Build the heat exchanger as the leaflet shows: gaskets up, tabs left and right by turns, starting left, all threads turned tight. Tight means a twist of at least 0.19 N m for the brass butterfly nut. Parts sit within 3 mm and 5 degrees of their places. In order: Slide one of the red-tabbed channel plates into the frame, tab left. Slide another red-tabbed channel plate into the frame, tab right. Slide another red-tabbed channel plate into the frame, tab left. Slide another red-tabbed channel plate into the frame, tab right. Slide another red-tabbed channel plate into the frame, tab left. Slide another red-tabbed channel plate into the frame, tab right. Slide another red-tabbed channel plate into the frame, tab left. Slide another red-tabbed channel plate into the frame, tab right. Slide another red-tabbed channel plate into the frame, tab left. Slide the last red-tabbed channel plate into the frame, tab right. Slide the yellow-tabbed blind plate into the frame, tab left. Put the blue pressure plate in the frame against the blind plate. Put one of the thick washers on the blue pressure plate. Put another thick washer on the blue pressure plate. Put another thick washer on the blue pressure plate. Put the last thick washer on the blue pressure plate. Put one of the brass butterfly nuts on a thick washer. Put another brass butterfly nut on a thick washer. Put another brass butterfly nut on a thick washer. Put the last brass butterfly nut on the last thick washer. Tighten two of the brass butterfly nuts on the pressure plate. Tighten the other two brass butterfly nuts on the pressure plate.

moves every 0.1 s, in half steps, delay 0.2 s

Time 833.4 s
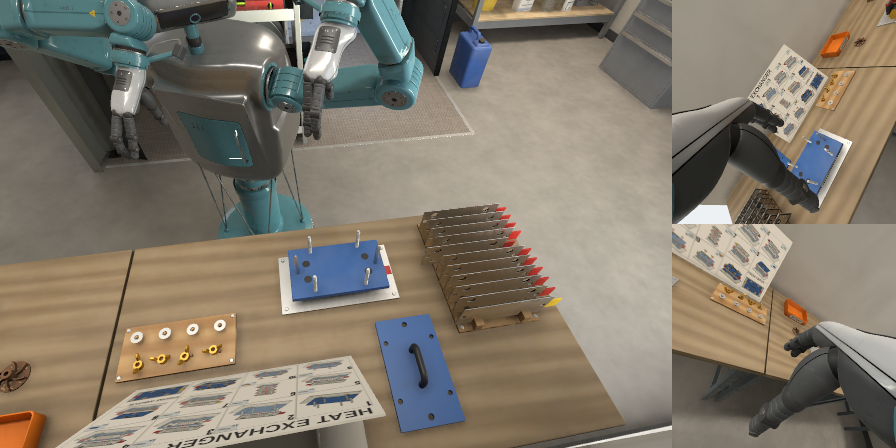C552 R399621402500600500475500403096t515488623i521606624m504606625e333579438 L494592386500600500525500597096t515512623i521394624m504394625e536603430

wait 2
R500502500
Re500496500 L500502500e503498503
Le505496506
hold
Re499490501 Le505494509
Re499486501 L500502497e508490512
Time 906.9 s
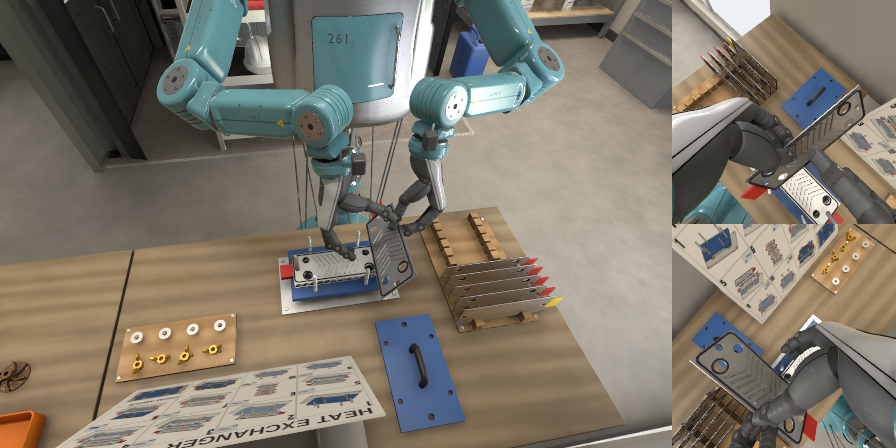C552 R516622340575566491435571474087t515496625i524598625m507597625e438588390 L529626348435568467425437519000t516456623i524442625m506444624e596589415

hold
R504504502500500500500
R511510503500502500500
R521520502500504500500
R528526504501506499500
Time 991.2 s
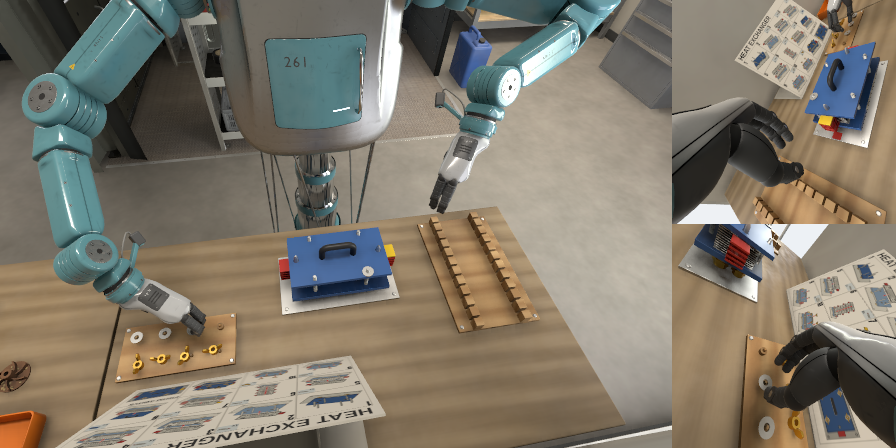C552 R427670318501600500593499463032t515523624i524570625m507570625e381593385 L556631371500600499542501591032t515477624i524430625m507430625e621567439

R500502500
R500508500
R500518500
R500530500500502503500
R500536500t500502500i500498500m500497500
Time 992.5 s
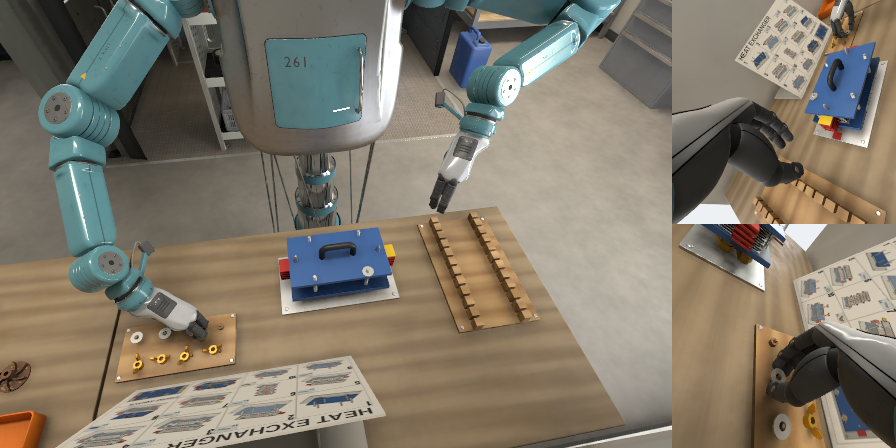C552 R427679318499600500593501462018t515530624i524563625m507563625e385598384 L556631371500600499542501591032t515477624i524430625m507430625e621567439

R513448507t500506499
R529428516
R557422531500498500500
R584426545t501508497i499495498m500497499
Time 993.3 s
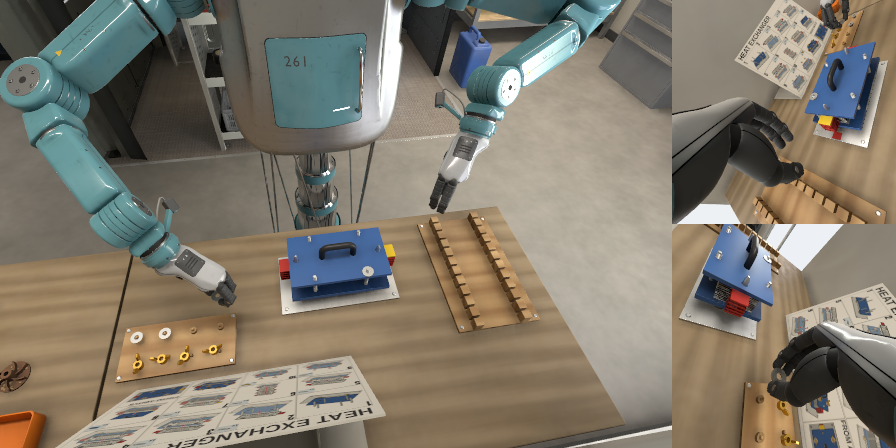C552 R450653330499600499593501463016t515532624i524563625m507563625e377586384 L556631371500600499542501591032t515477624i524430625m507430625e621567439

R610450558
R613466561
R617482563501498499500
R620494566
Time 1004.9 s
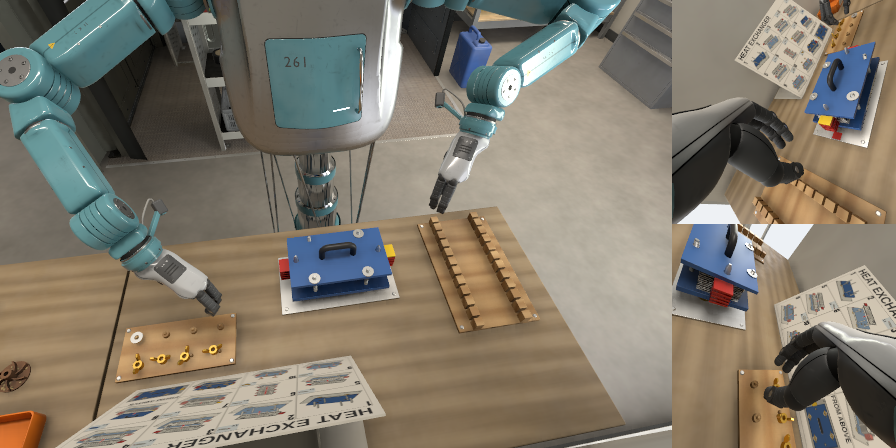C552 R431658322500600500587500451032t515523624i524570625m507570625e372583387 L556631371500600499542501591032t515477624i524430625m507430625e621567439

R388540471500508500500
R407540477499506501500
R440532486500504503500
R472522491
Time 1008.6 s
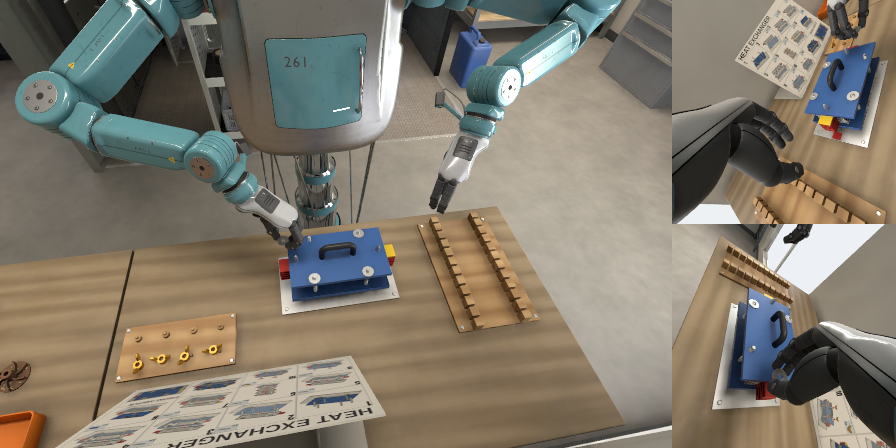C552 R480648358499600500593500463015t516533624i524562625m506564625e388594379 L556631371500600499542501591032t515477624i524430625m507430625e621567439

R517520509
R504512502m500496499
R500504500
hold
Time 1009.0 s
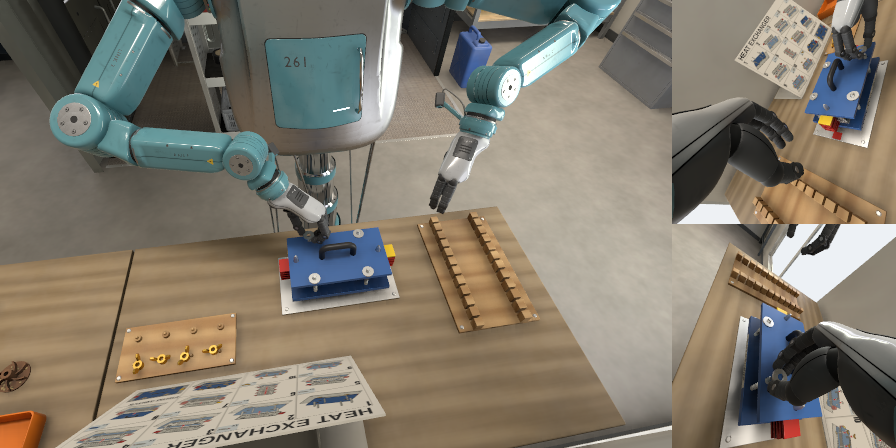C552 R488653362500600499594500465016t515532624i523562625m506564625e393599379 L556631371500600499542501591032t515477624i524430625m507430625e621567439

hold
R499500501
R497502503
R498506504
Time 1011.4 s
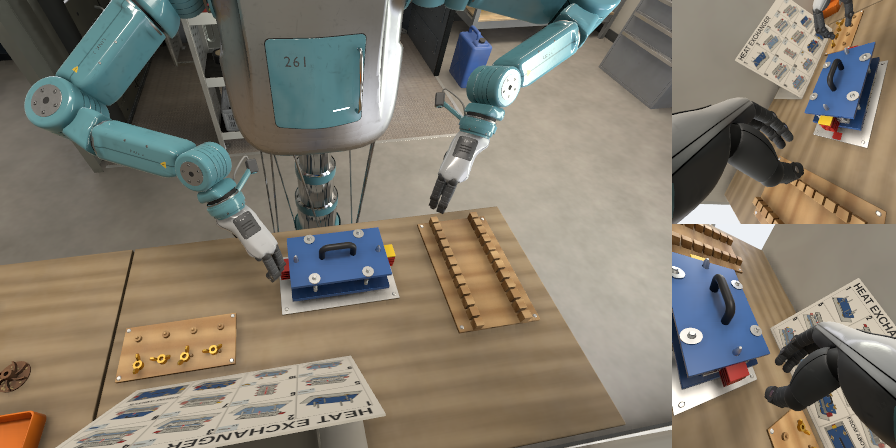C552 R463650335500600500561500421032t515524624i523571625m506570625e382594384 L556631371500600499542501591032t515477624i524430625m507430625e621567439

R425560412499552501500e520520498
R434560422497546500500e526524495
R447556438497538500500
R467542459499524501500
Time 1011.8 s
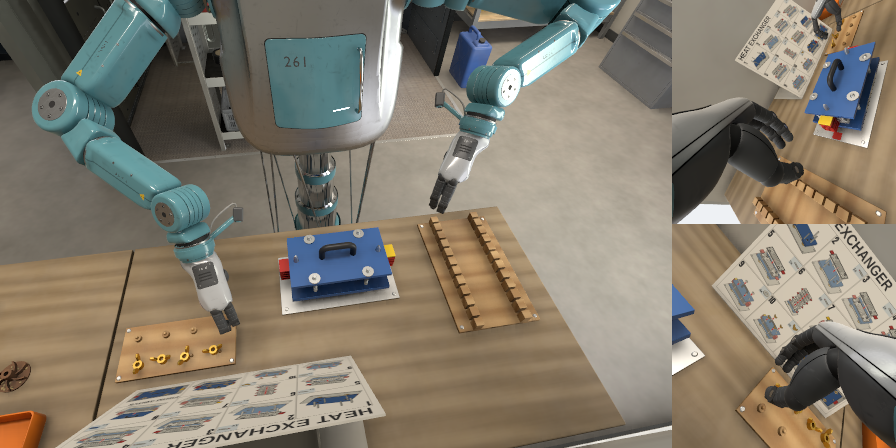C552 R447662316500600501527501404032t515524624i523571625m506570625e386598384 L556631371500600499542501591032t515477624i524430625m507430625e621567439

R485526481499510501500
R497512494
R500504500500502500500
hold
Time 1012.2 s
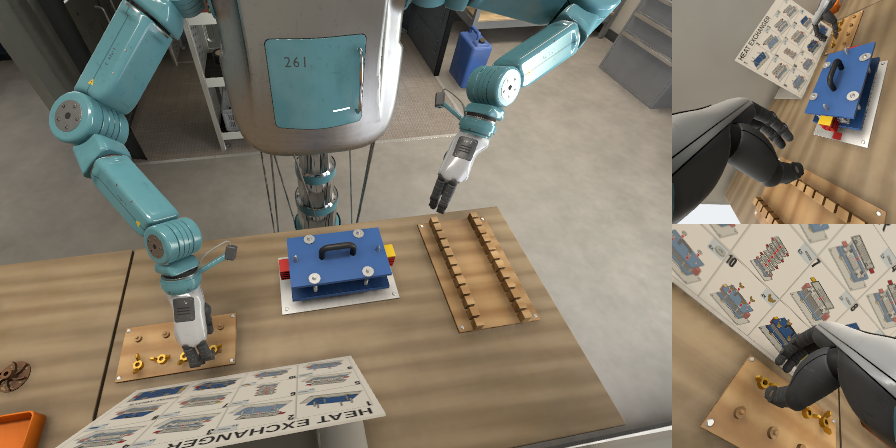C552 R440670308500600500512500401032t515524624i523571625m506570625e389600383 L556631371500600499542501591032t515477624i524430625m507430625e621567439

R500500500500500500500
R501502499t501502500i500499500m500498500
R501508499i500501500m500499500
R503516500t501506499i500498500m500497499
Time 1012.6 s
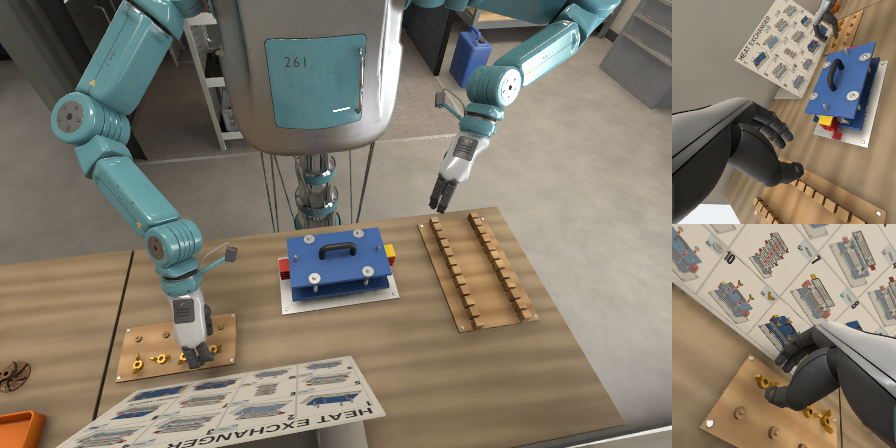C552 R440670308500600500511500401031t515524624i523571625m506570625e389601383 L556631371500600499542501591032t515477624i524430625m507430625e621567439

R501528501t500501500i500497500m500499500
R501536499t500502500i500499500m500499500
R500532500t500499501i500500501m500499501
R500524500t500503500i500497500m500496500
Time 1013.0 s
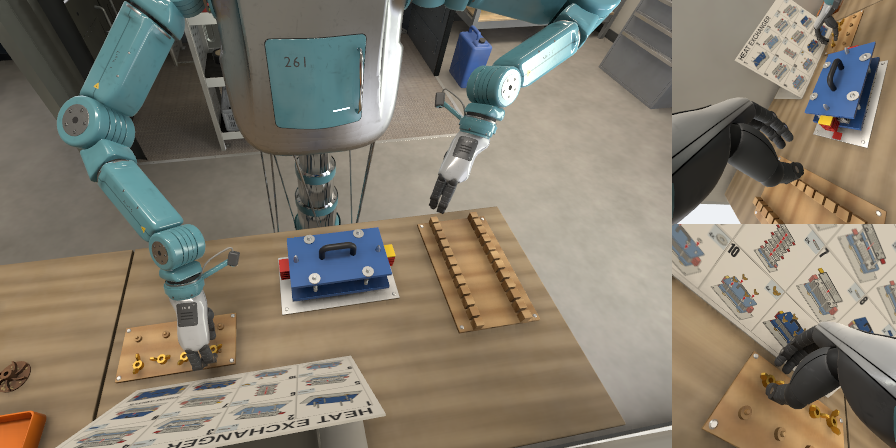C552 R441676308500600500511500401026t515527624i523568625m506568625e392603383 L556631371500600499542501591032t515477624i524430625m507430625e621567439

R499514499t500503500i500496500m500495500
Rt500504500i500495500m500495500
R501502501500502500500i500496500m500495500
Rt500504500i500495500m500495500
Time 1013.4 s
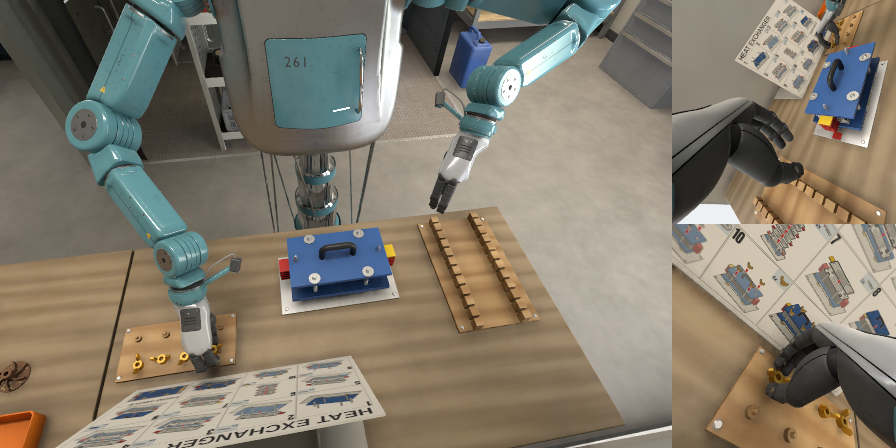C552 R441679308500600500511500401020t515529624i523565625m506563625e393604383 L556631371500600499542501591032t515477624i524430625m507430625e621567439

R500504500t500505500i500495500m500495500
Rt500505500i500495500m500495500
R500502500t500506500i500495500m500495500
R500498500t500502500i500495500m500500499
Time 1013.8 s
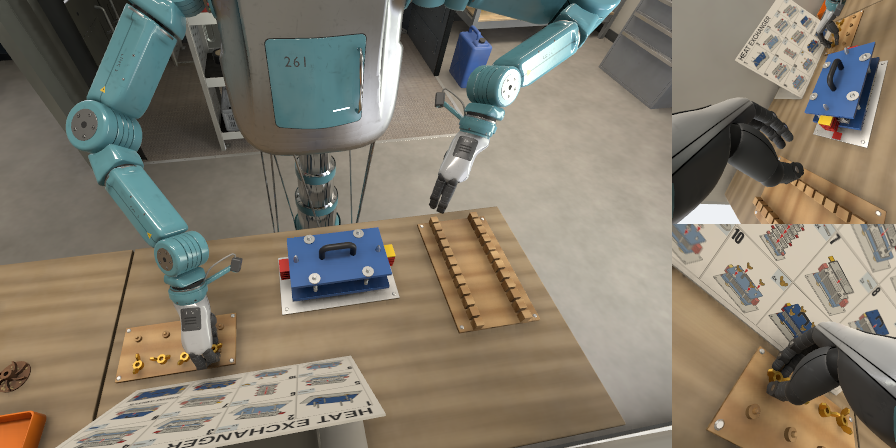C552 R441679308500600500511500401014t515531625i523560626m506558625e393604383 L556631371500600499542501591032t515477624i524430625m507430625e621567439

R500480500t500502499i500494500m500500499
R504458502t500507498i500498499m500496499
R521430508497496500500t501512497i499498498m500494498
R541414517500494500500t501513497i499498498m500494498
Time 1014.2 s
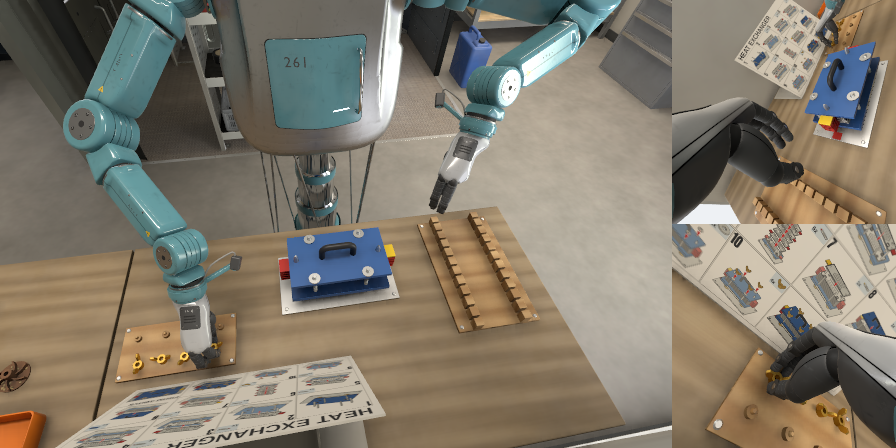C552 R441675308500600500511500401010t515531625i524556626m506557625e391603383 L556631371500600499542501591032t515477624i524430625m507430625e621567439

R564406527500492500500t501511497e495474483
R584406536500488500500t501511496i499495498m499493497e509478475
R595410542500486500500t501513496e525486471
R599414544503486500500t501514496i499494498m499492496e538492467
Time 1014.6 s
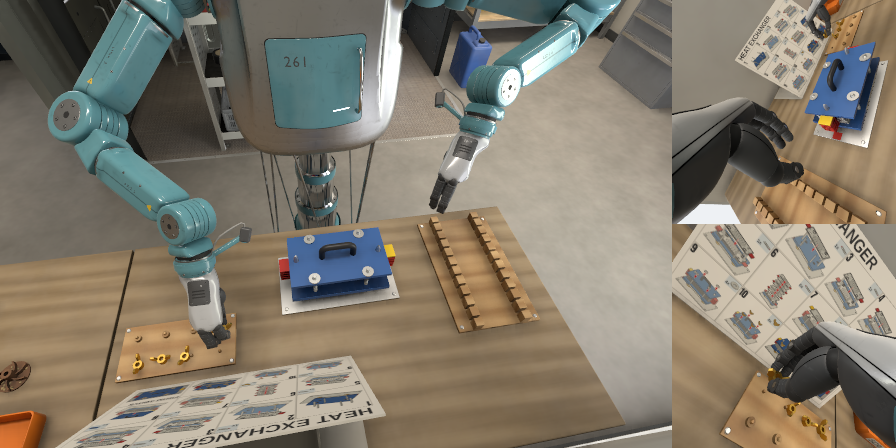C552 R454655314500600499517499401009t515533625i524557625m507557626e390598380 L556631371500600499542501591032t515477624i524430625m507430625e621567439

R603430545503486500500e552498465
R610450547500486500500t501513496e565504467
R619474550500484500500e580512471
R624490553500482500500e591516477
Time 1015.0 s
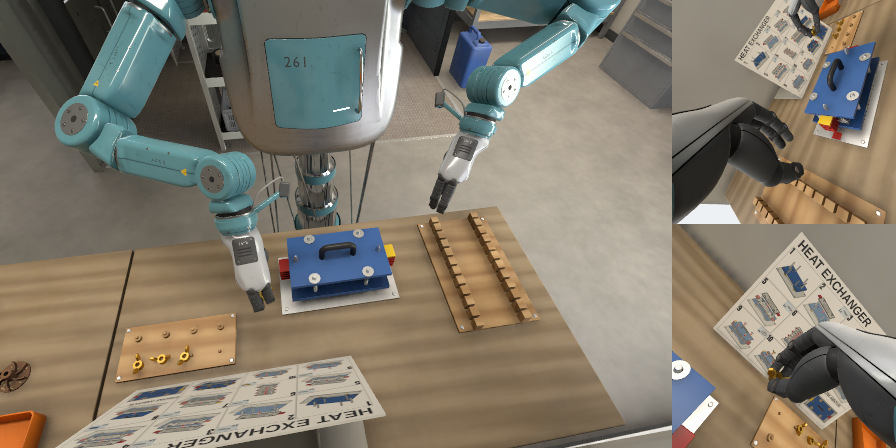C552 R473641322500600500526500403008t515534625i524557625m506557626e397597375 L556631371500600499542501591032t515477624i524430625m507430625e621567439

R627500556500482500500e600518483
R626502555500484500500e601514487
R615514549501486499500e593512497
R598528542501486499500
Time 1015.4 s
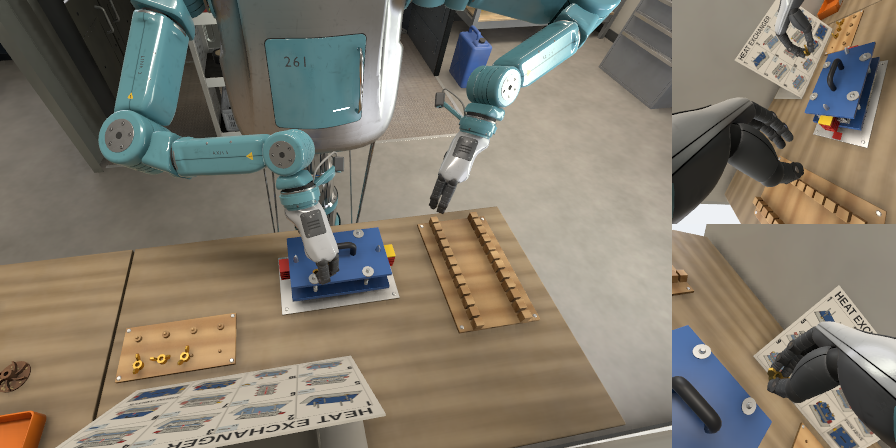C552 R499639334500600499538500407008t516534625i524557625m506557626e415600370 L556631371500600499542501591032t515477624i524430625m507430625e621567439

R567544530500490500500
R540554520499494499500
R520546509
R508530503
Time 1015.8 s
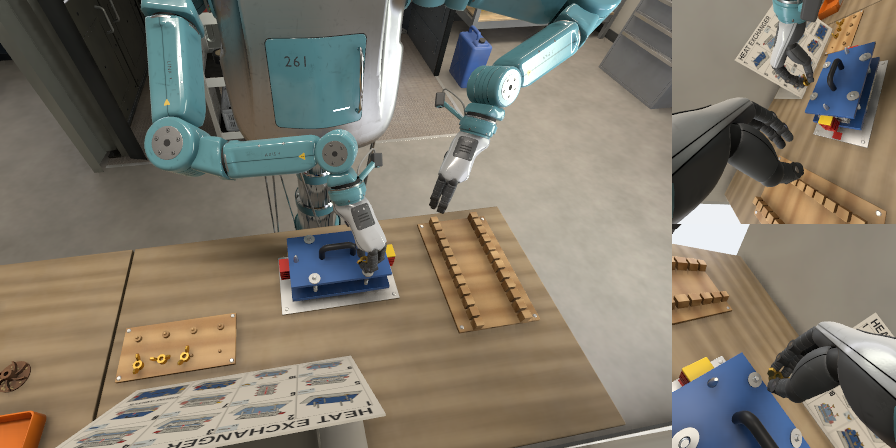C552 R517646342499600500545500411008t516534625i524557625m506557626e433603371 L556631371500600499542501591032t515477624i524430625m507430625e621567439

hold
hold
R500500500
hold
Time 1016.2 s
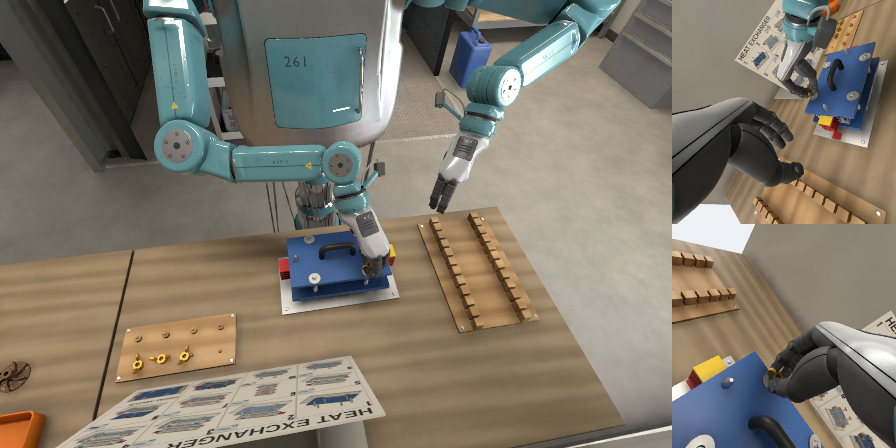C552 R519652343500600499546499411008t516534625i524557625m506557626e435606374 L556631371500600499542501591032t515477624i524430625m507430625e621567439

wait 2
R499500499
R499504499
R499508499
R500510500t499513496
R500508500500508500500
R500506500500548500500e539510515
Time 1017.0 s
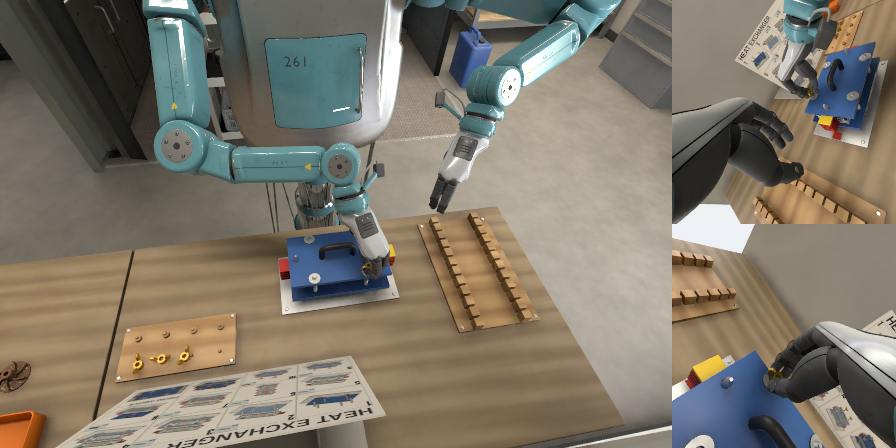C552 R519653343500600499546499411008t516534625i524557625m506557626e435607374 L556631371500600499542501591032t515477624i524430625m507430625e621567439

R499504501501594501500e579510525
R499504501501618501500e601486514
R497504503500614500500t501510498i499496499m500494498e600458499
R496500501499574501500t501503499i500499499m500498499e565460493
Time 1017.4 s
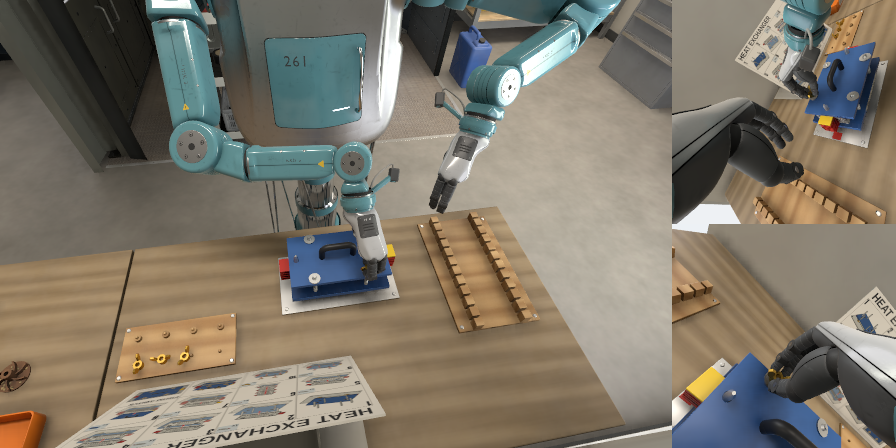C552 R519653343500600500502500400008t514534625i524556625m506557626e448607377 L556631371500600499542501591032t515477624i524430625m507430625e621567439

Rt500499500i500501500m499500500
R497500503t500499500i500501500m500501500e504488493
R499496501t500498500i500502500m500501500e499486490
R499488501t500498500i500502500m500501500e498484489
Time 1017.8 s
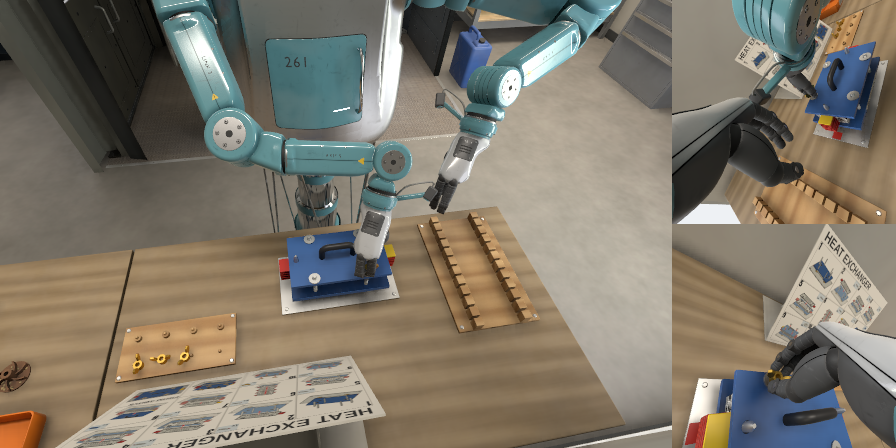C552 R519653343500600500460500408011t514532625i524558625m506559626e457601376 L556632371500600499542501591032t515477624i524430625m507430625e621567439

R497478500t500495500i500506500m500506499e495484486
R494460497500498500500t501491500i499512500m500512499e489480480
R485446492500496500500t501493500i499510500m500511499e478480477
R462446483500488500500m500505500e447482470
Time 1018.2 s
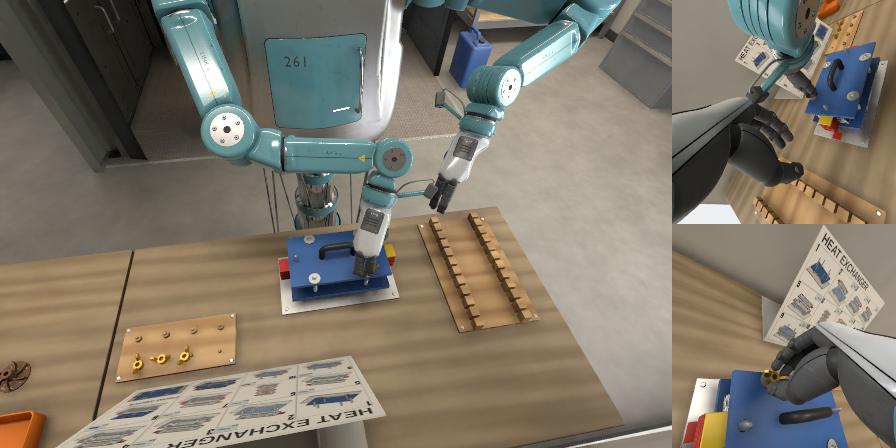C552 R518650343500600500460499408019t514529625i524563625m507563626e455597373 L556632371500600499542501591032t515477624i524430625m507430625e621567439

R434456474500478500500i500501500e415484465
R406474462500468500500m500499500e379486465
R387490453501462501500e355484475
R378498450501460501500e345480490
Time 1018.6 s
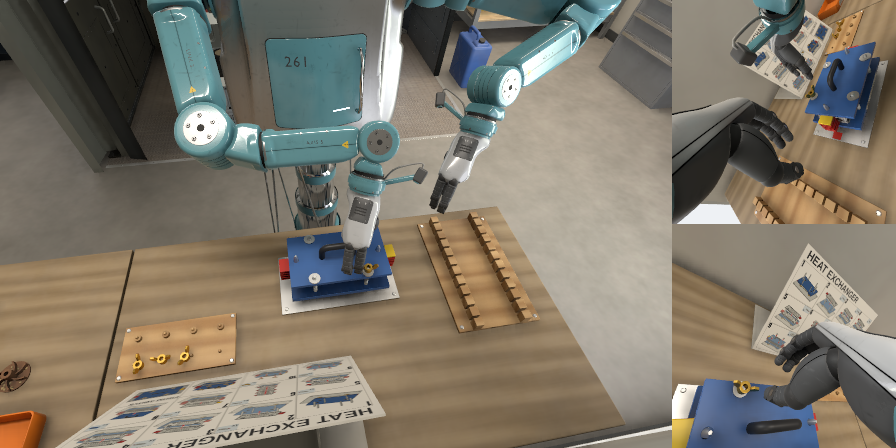C552 R508640338500600499472499404033t515523625i524570625m507571625e438594366 L556631371500600499542501591032t515477624i524430625m507430625e621567439

R377500451501458499500e344472507
R377506451501458499500e352468521
R378514450500460500500e366468533
R383532451500462500500e388474542
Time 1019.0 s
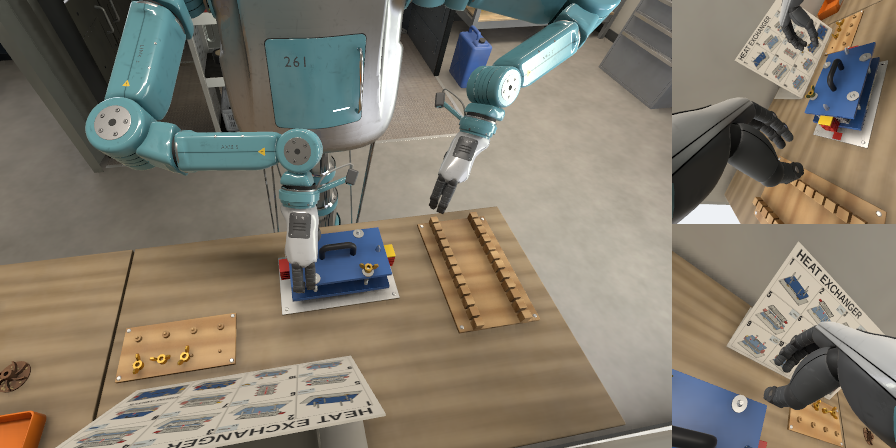C552 R483639328500600500502500400033t515523625i524570625m507571625e406588366 L556631371500600499542501591032t515477624i524430625m507430625e621567439

R388548454500462500500e408480545
R392562456500464500500e429484542
R394568457500464500500
R395570459500464500500
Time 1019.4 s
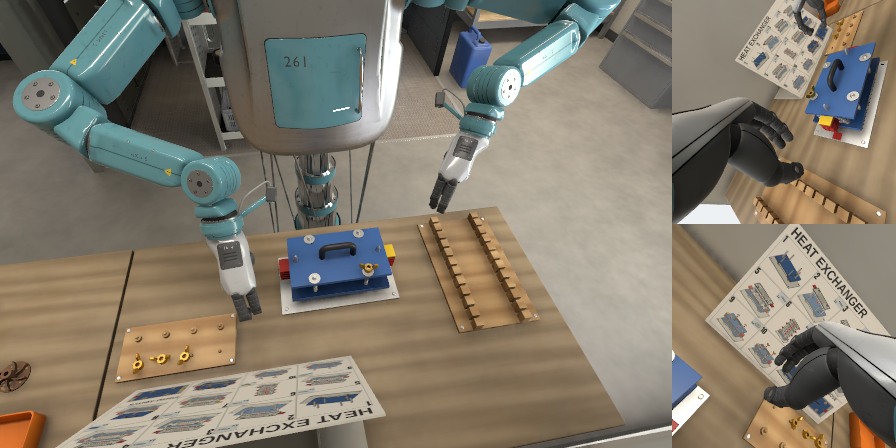C552 R458647317500600500530500405033t515523625i524570625m507571625e385584375 L556631371500600499542501591032t515477624i524430625m507430625e621567439

R398568459500464500500
R413560464499470499500
R430552470497476500500
R453542479499482501500
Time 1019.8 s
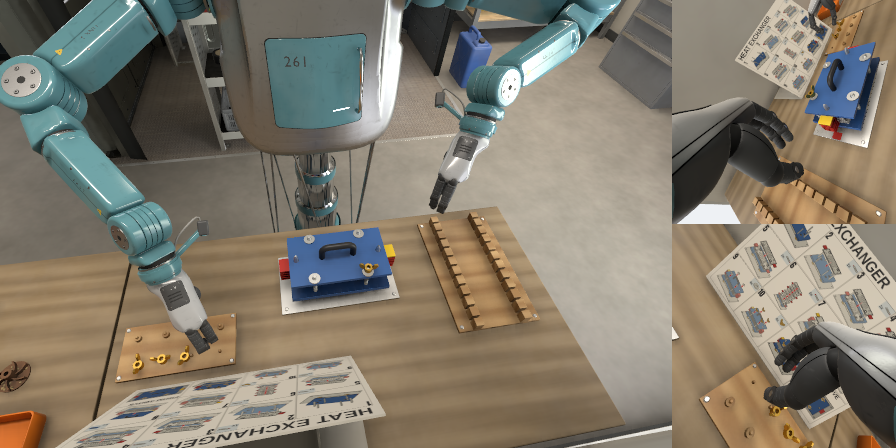C552 R436662309500600501553501415033t515523625i524570625m507571625e381582378 L556631371500600499542501591032t515477624i524430625m507430625e621567439

R474530486500490500500
R490518495
R497508500499498501500
hold
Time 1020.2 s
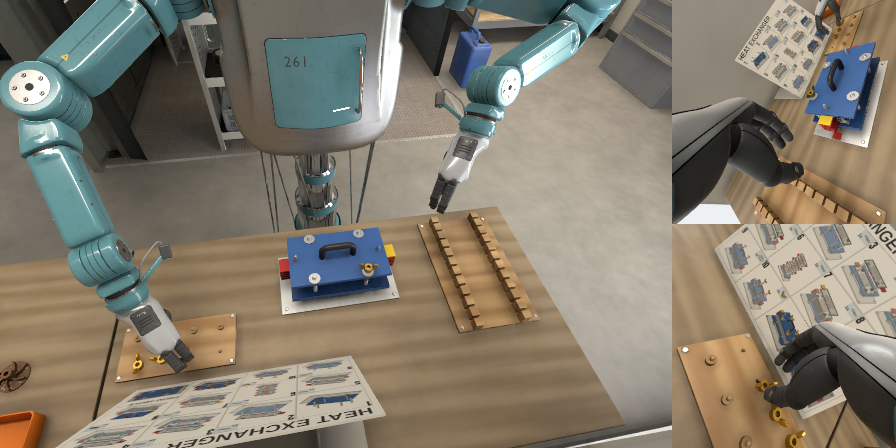C552 R427670304500600500562500421033t515523625i524570625m507571625e384585377 L556631371500600499542501591032t515477624i524430625m507430625e621567439

hold
hold
hold
Re500518508
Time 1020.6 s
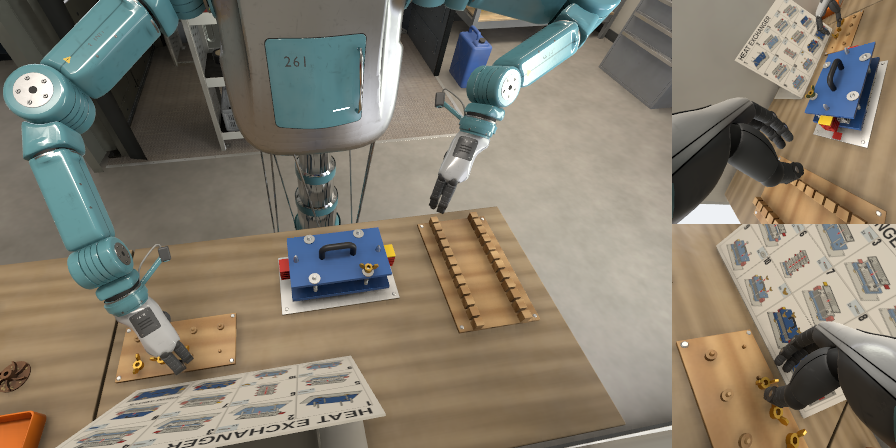C552 R427670304499600500562500422033t515523625i524570625m507571625e384585377 L556631371500600499542501591032t515477624i524430625m507430625e621567439

Re500530517
Re501534518
Re502532517
Re505532517
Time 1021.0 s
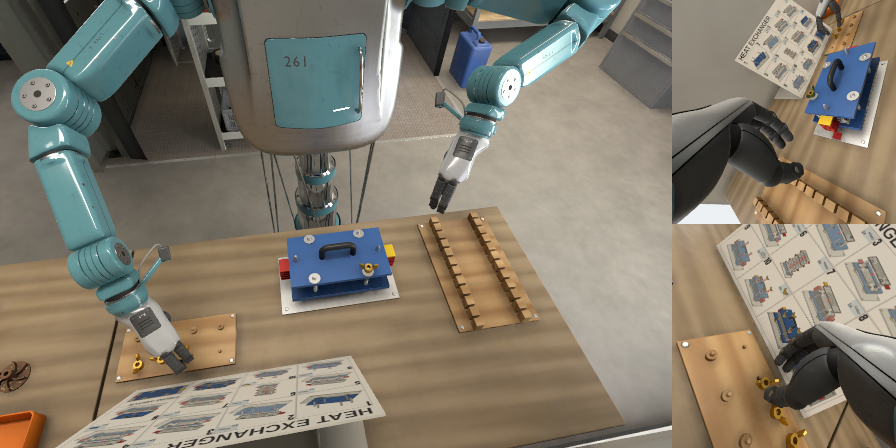C552 R427670304499600500562500422033t515523625i524570625m507571625e383588379 L556631371500600499542501591032t515477624i524430625m507430625e621567439

Re508534517
Re509534516
Re512534516
R501500499e515534516
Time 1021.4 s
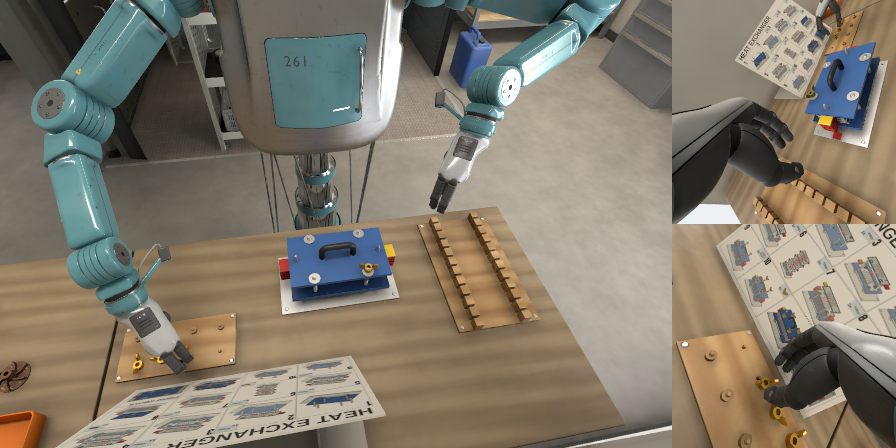C552 R427670305500600500562500422033t515523625i524570625m507571625e384595383 L556631371500600499542501591032t515477624i524430625m507430625e621567439

Re518536516
Re521536516
R500500500500500500500e524534516
Re524530513
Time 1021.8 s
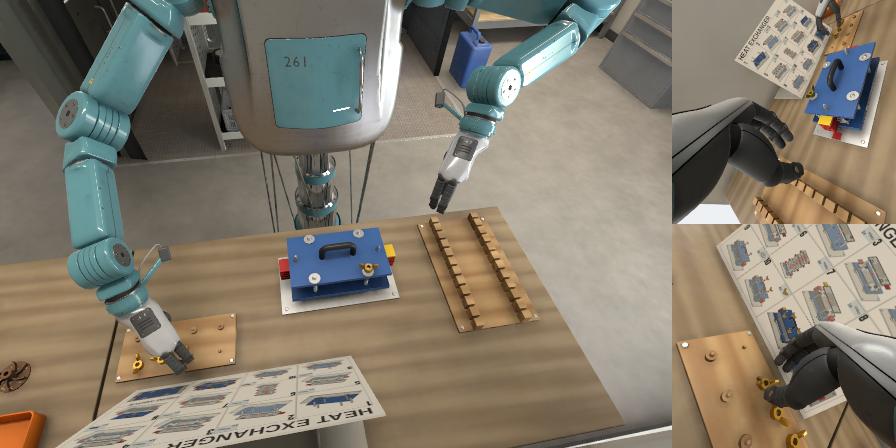C552 R427670304500600500562500422033t515523625i524570625m507571625e388604387 L556631371500600499542501591032t515477624i524430625m507430625e621567439

hold
R500500500
hold
hold
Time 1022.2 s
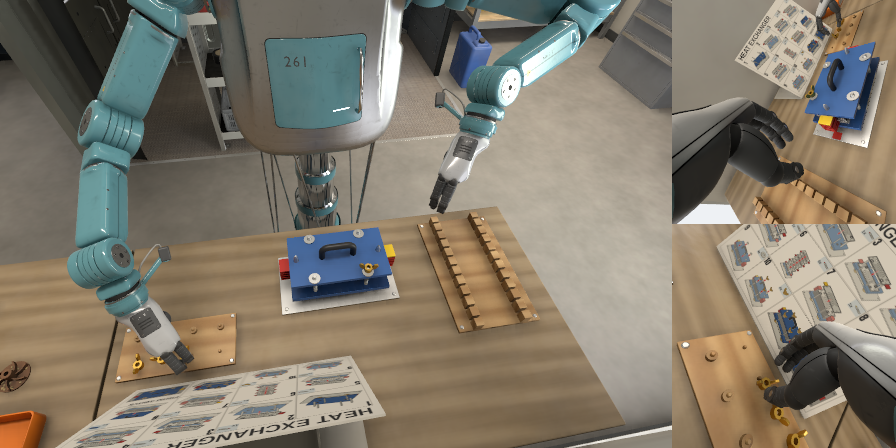C552 R427670304500600500562500422033t515523625i524570625m507571625e391608389 L556631371500600499542501591032t515477624i524430625m507430625e621567439

R500508500500498500500t500503500i500498500m500498500
R500516500500494500500t500505499i500499500
R499528499501494499500t501509498i500497499m500496499
R500536497501494499500t500503500i500496500m500496500
R500534500t500503500i500496500m500495500
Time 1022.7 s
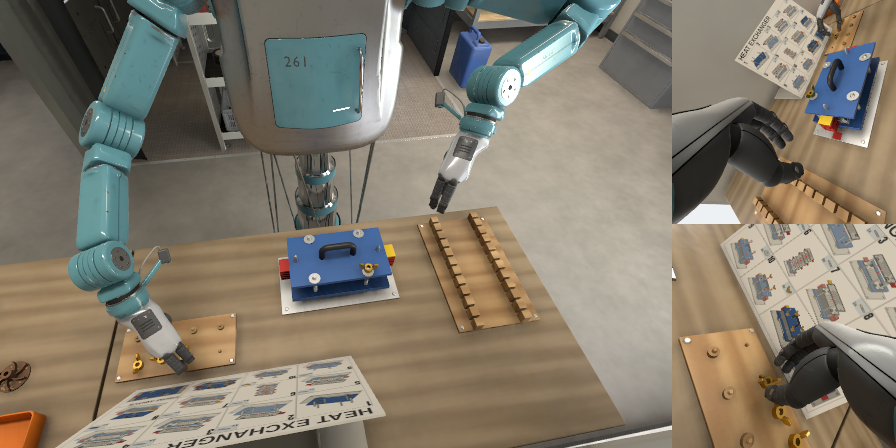C552 R427674304500600500565500424026t515528624i524568625m507568625e393609388 L556631371500600499542501591032t515477624i524430625m507430625e621567439

R501524501i500497501m500496501
R500512500t500503500i500496500m500495500
Rt500503500i500495500m500495500
Rt500503500i500494500m500494500
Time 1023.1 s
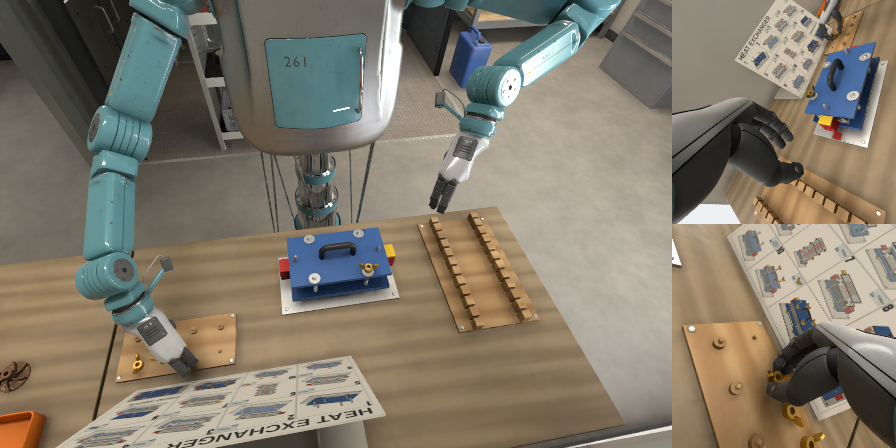C552 R427679304500600500566500425018t515531624i524564626m507563626e396610387 L556631371500600499542501591032t515477624i524430625m507430625e621567439

R500502500t500504500i500495500m500495500
Rt500499500i500494500m500500499
Ri500494500
R499500501500500500500t500503499i500499499m500497499
